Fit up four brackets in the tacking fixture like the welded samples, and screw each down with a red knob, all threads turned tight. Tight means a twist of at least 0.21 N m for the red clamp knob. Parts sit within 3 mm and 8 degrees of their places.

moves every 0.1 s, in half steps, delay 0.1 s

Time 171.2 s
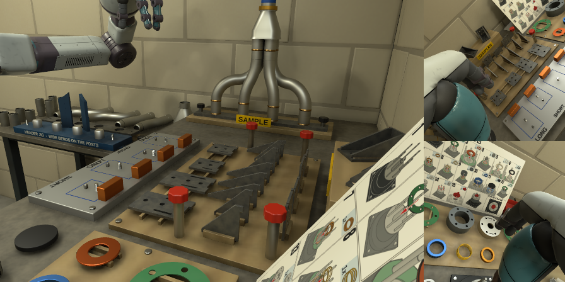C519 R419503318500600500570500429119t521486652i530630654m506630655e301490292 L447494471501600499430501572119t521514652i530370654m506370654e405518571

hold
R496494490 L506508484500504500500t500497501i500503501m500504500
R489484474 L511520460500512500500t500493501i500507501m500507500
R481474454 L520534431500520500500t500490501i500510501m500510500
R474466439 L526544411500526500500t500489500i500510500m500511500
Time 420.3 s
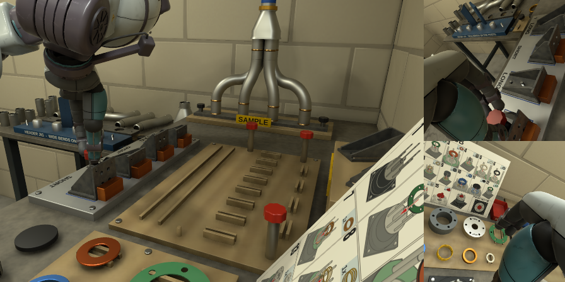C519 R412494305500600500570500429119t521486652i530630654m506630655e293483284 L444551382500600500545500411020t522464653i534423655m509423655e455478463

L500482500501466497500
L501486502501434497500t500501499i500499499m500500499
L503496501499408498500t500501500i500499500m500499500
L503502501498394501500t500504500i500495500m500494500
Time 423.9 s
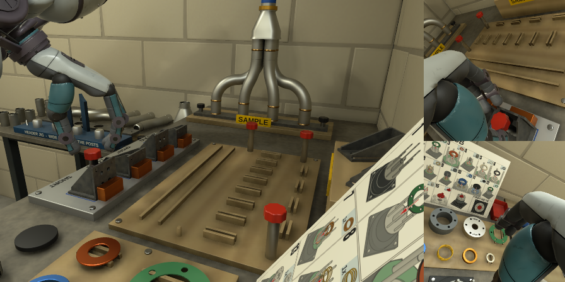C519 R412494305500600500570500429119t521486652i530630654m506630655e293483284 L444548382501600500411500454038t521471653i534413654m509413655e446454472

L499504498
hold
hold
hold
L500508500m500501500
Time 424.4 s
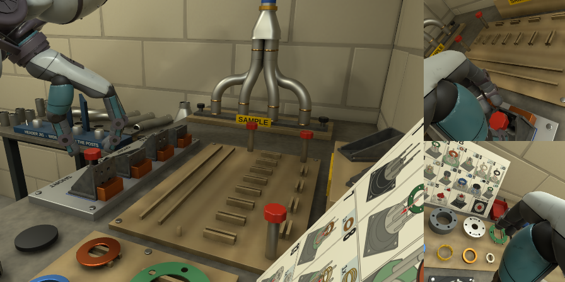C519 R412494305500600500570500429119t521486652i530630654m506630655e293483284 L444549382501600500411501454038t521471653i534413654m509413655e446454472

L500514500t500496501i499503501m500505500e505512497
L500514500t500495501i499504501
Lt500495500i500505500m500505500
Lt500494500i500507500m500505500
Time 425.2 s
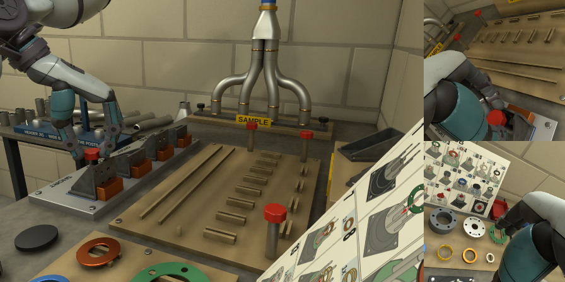C519 R412494305500600500570500429119t521486652i530630654m506630655e293483284 L444551382501600500411501454023t521466653i534422655m509422655e447456472

L499500498501508502500t502479495i498509497m499508496
L499498498501544502500t502473492i498512496m499511495
L500498500500584500500
L501498502498606501500i498513496m500512495e508536624
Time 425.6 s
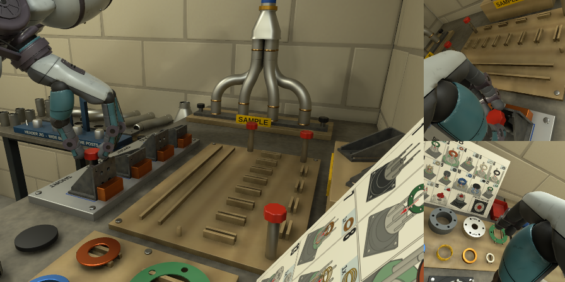C519 R412494304500600500570500429119t521486652i530630654m506630655e293483284 L444551381500600501404500472020t521463653i534423655m509422654e447456474

L501498502498610501500
L501498502498608501500t503476492
L500498500498604501500
L503498501497596502500
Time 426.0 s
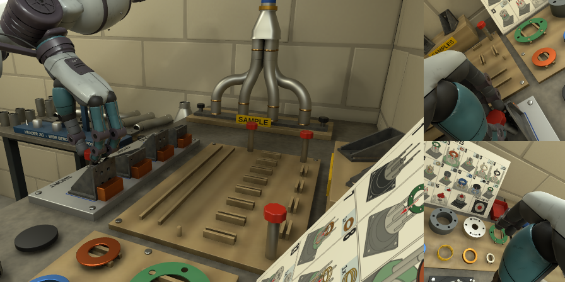C519 R412494305500600500570500429119t521486652i530630654m506630655e293483284 L444551382501600502411500546020t521463653i533423655m509423654e448464499

L503498501498586504500
L502498499498580504500
L502498499498574504500
L502498499497568502500
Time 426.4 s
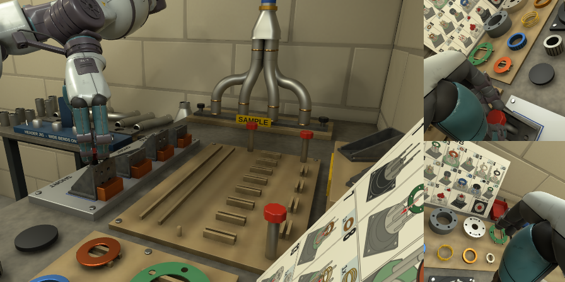C519 R412494305500600500570500429119t521486652i530630654m506630655e293483284 L444551382501600501454499589020t521463653i533424655m509423654e445473516

L502498499498566501500
L502498499499566503500
L502498499499566503500
L501498497499564503500e513524483
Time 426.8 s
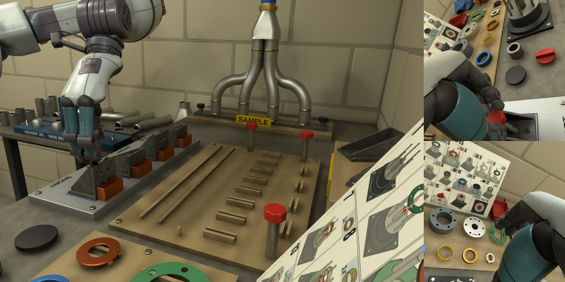C519 R412494305500600500570500429119t521486652i530630654m506630655e293483284 L444551382502600500499500600020t522463653i533423655m509423654e445477520

L501498497501566502500
L501498497502572503500
L501498497502578503500
L501498497502584503500
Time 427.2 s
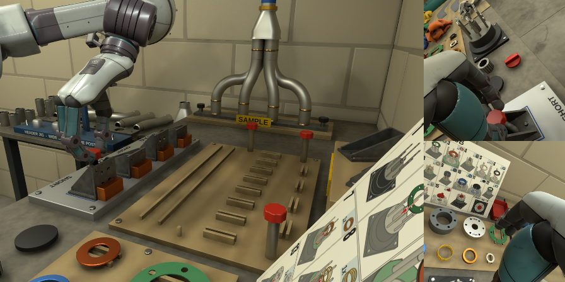C519 R412494305500600500570500429119t521486652i530630654m506630655e293483284 L444551382502600500546499589020t523463653i533423655m509423654e448481516

L501498497501594502500
L499498498501604502500
L499498498504610502500t498475492m499509496e526504388
L499498498504612502500
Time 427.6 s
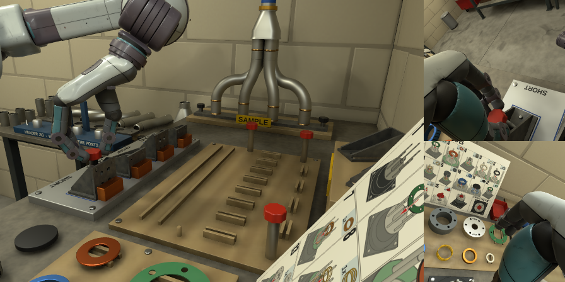C519 R412494305500600500570500429119t521486652i530630654m506630655e293483284 L445551382502600498591499541019t527463653i534422655m509424654e453482501

L497498499504614502500t493476492
L497498499503598501500t490477492i498515495
L497498499504558500500t488478492
Lt486479492
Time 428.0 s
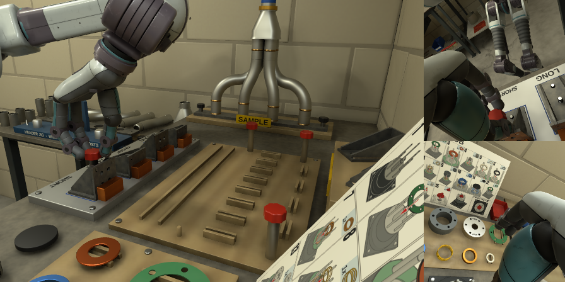C519 R412494305500600500570500429119t521486652i530630654m506630655e293483284 L444551381500600498596499473016t532460653i534422655m507425653e456482480

Lt484479492
hold
L500496500t491488496i499509497m501504498
L500494500t498498500i500501500m500501500
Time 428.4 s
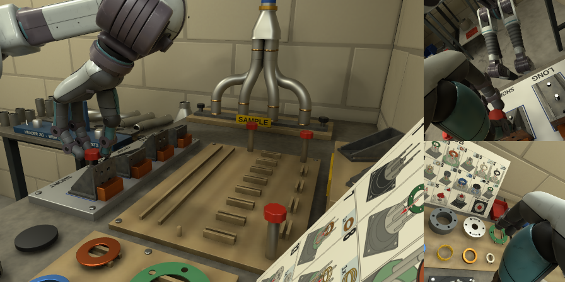C519 R412494305500600500570500429119t521486652i530630654m506630655e293483284 L444551381500600499596500470016t532460653i534422655m507425653e456481477

L500486500t500501500i500499500m500499500
L501470497500498500500
L513462490500486500500t500500499i499500499m500499499
L534474479500464500500t499501500i500499500m500498500
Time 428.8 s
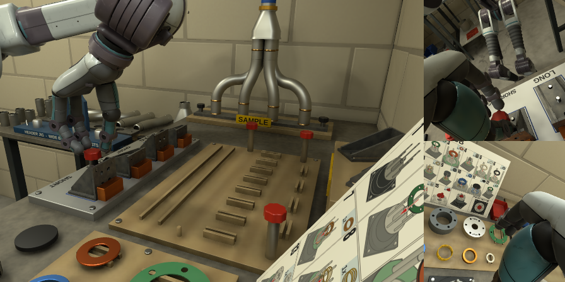C519 R412494305500600500570500429119t521486652i530630654m506630655e293483284 L445547381500600499596500472019t532461653i534421655m507424653e456480477

L551494472500444500500t495506501i500495500m501494501
L560502468500436500500t492509501i500492500m501490501
L562502467500434500500t492511500i500490500m501488501
L561500465499434498500t494508500i500493500m501492500
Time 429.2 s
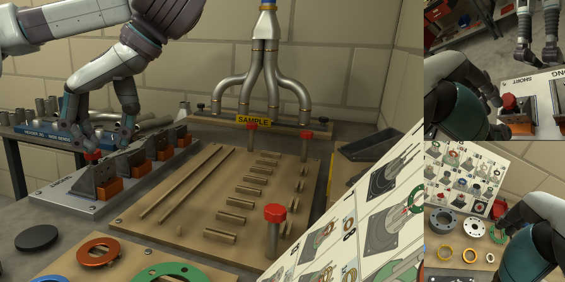C519 R412494305500600500570500429119t521486652i530630654m506630655e293483284 L455545375500600500600500509032t526468654i534415655m508416654e456479479

L559500466499432498500m501496500
L559500466497432499500
L562502467497434499500
L562502467499434498500t499500500
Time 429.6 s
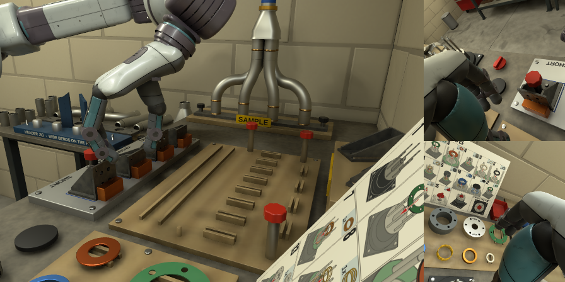C519 R412494305500600500570500429119t521486652i530630654m506630655e293483284 L467545368500600500585500553044t522474653i534410655m509410654e455479482

L561502465499434498500
L559500466498434497500
L559500466498434497500
L559500466498434497500
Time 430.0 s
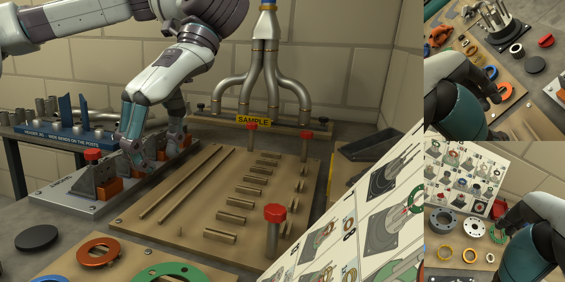C519 R412494305500600500570500429119t521486652i530630654m506630655e293483284 L479545361500600501552499585044t521474653i534410655m509410654e455477483

L559502466499434498500
L561502465499432498500
L561502465498432497500
L561500465498434497500
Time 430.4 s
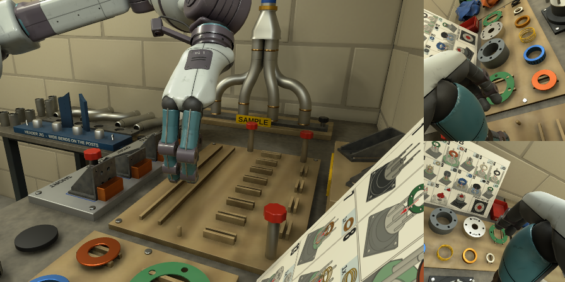C519 R412494305500600500570500429119t521486652i530630654m506630655e293483284 L492545354500600501508499600044t521474653i534410655m509410654e453472482

L559500466498434497500
L559500466501434497500
L559502466501434497500e478452436
L561500465500434496500e486476438
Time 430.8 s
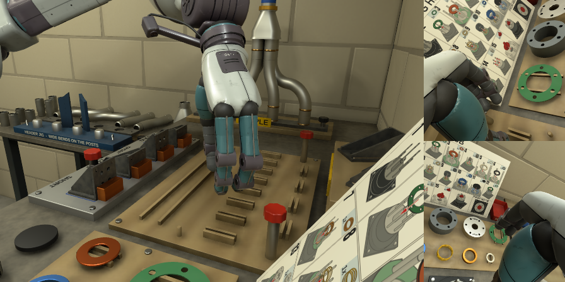C519 R412494305500600500570500429119t521486652i530630654m506630655e293483284 L503545348499600501463499593044t521474653i534410655m509410654e449461472

L562502467500432496500e493494439
L561500465500434496500e494502433
L554508470500440496500e501520441
L538526477501458497500e506532456
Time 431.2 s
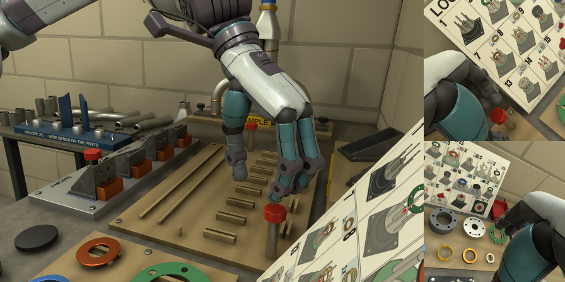C519 R412494305500600500570500429119t521486652i530630654m506630655e293483284 L516544341499600500426499567044t521474653i534410655m509410654e448459460

L521534488501478497500e509532476
L510524497501492497500e506520491
Le503508498
hold
